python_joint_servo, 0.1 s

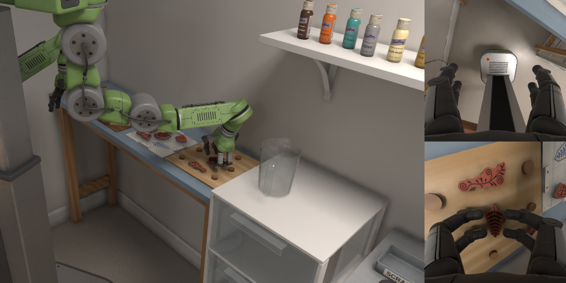R joints 53 -3 63 33 67 -126 -53, 413 -483 30, 21 34 -92, 63 67 39, 30, tips 19 -25 130, 18 21 128, -18 21 128, -18 -22 128. L joints -33 -57 95 79 111 159 -127, 314 46 149, 0 0 -100, 0 -100 0, 126, tips 18 74 147, 18 -74 147, -18 -74 147, -18 74 147. Torso joints 712. Base. Camera -807 -841 784, 84 26 -47, 33 -94 7
right.servo_j([0.923, -0.049, 1.103, 0.577, 1.172, -2.206, -0.925])
right.gripper.move(0.030)
right.move_thumb(0.019, -0.025, 0.130)
right.move_index(0.018, 0.021, 0.128)
right.move_middle(-0.018, 0.021, 0.128)
right.move_ring(-0.018, -0.022, 0.128)
left.servo_j([-0.573, -1.002, 1.655, 1.383, 1.930, 2.770, -2.209])
left.gripper.move(0.126)
left.move_thumb(0.018, 0.074, 0.147)
left.move_index(0.018, -0.074, 0.147)
left.move_middle(-0.018, -0.074, 0.147)
left.move_ring(-0.018, 0.074, 0.147)
torso.move(0.712)
base.move(0.000, 0.000, 0.000)

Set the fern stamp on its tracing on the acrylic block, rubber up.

right.servo_j([0.926, -0.059, 1.111, 0.579, 1.177, -2.213, -0.923])
right.gripper.move(0.039)
right.move_thumb(0.019, -0.028, 0.131)
right.move_index(0.018, 0.028, 0.130)
right.move_middle(-0.018, 0.028, 0.130)
right.move_ring(-0.018, -0.028, 0.130)
left.servo_j([-0.574, -0.998, 1.653, 1.379, 1.931, 2.770, -2.208])
base.move(0.000, 0.000, -0.001)
